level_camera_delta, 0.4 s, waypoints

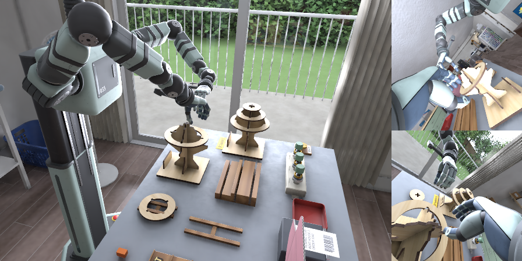R 7 480 891, 7 99 11, 70 -13 70, 34, tips 13 16 104, 17 63 106, 3 63 105, -10 63 103. L 12 517 1035, -13 77 -62, 15 64 76, 33, tips 13 -17 105, 18 -62 105, 3 -62 105, -10 -63 102. Base. Camera 710, 1 51 86, 100 -1 0

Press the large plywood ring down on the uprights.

R459501446523478484501t500500500i500500500m500501501r500500500 L492513475501500500500t500499500i500501500m500501500r500500500 B500500500
